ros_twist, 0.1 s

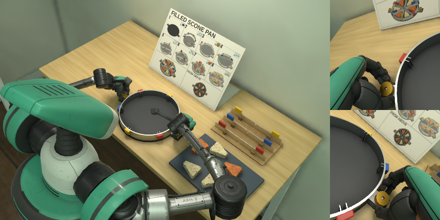R 501 -13 889, -5 16 -99, 96 30 0, 29, tips 15 24 124, 24 69 126, 6 69 125, -10 40 66, -21 39 60. L 479 291 889, 9 -15 -98, -84 -54 1, 29, tips 15 -25 124, 23 -69 125, 6 -69 125, -10 -40 66, -22 -39 60. Base. Camera -170 -585 2002, 48 46 -75, 70 -71 1

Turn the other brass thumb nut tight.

right_twist: {linear: {x: -0.004, y: -0.004, z: 0.001}, angular: {x: 0.00, y: 0.00, z: 0.00}}
right_gripper: {position: 0.007}
right_thumb: {thumb_x: 0.019, thumb_y: 0.163, thumb_z: -0.081}
right_index: {index_x: -0.010, index_y: -0.083, index_z: -0.032}
right_middle: {middle_x: -0.005, middle_y: -0.085, middle_z: -0.037}
right_ring: {ring_x: -0.001, ring_y: 0.000, ring_z: -0.013}
right_little: {little_x: 0.000, little_y: 0.001, little_z: -0.017}
left_twist: {linear: {x: 0.000, y: 0.000, z: 0.000}, angular: {x: 0.00, y: 0.00, z: 0.00}}
left_gripper: {position: 0.007}
left_thumb: {thumb_x: 0.020, thumb_y: -0.160, thumb_z: -0.077}
left_index: {index_x: -0.009, index_y: 0.085, index_z: -0.031}
left_middle: {middle_x: -0.005, middle_y: 0.083, middle_z: -0.036}
left_ring: {ring_x: 0.000, ring_y: 0.000, ring_z: -0.012}
left_little: {little_x: 0.000, little_y: 0.000, little_z: 0.000}
cmd_vel: {linear: {x: 0.000, y: 0.000}, angular: {z: 0.00}}
